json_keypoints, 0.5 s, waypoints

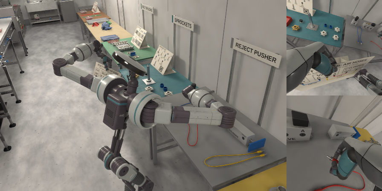R 606 -218 79, -5 5 -100, 37 -93 -7, 1, tips 26 41 133, 28 68 134, 9 56 79. L 321 643 361, -42 -57 -71, -86 0 50, 0, tips 20 -48 153, 27 -64 154, 6 -66 154. Base. Camera -732 -1092 1240, 55 66 -51, 74 -67 -6
{"right": {"points": [612.5, -224.9, 198.9, 602.2, -208.7, 80.0, 610.0, -228.2, 78.5], "thumb": [25.8, 40.8, 132.9], "index": [28.0, 68.5, 134.4], "middle": [8.8, 56.0, 78.7]}, "left": {"points": [371.1, 711.3, 446.5, 312.4, 643.2, 366.4, 329.7, 643.1, 356.3], "thumb": [20.4, -47.8, 152.7], "index": [27.4, -64.5, 154.4], "middle": [5.7, -66.0, 154.2]}, "base": [0.0, 0.0, 0.000]}

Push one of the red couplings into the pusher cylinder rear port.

{"right": {"points": [591.7, -324.7, 176.4, 591.1, -304.5, 57.7, 587.2, -324.5, 56.1], "thumb": [29.5, 61.0, 123.3], "index": [30.9, 51.7, 124.7], "middle": [8.8, 56.1, 78.8]}, "left": {"points": [371.4, 711.2, 447.3, 312.4, 643.1, 367.3, 329.7, 643.0, 357.2], "thumb": [26.3, -79.9, 138.7], "index": [28.8, -43.7, 144.3], "middle": [6.6, -55.7, 149.1]}}
